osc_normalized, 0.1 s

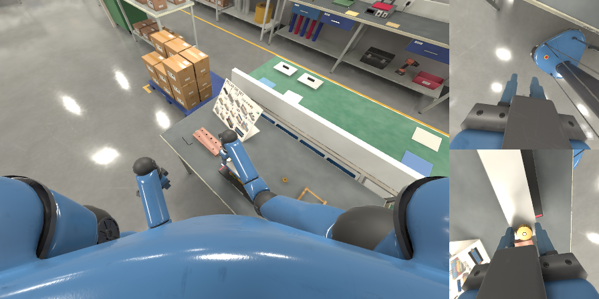R 485 -20 141, 0 0 -100, -64 77 0, 45. L 324 304 179, 0 0 -100, -60 -80 0, 30. Base. Head 0 60. Camera 97 0 928, 50 0 -87, 0 -100 0

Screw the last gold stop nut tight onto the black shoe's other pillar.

[0.000, 0.001, 0.023, 0.000, 0.000, 0.000, 0.05, 0.000, 0.000, 0.000, 0.000, 0.000, 0.000, 0.37, 0.000, 0.000, 0.000, 0.000, 0.000]
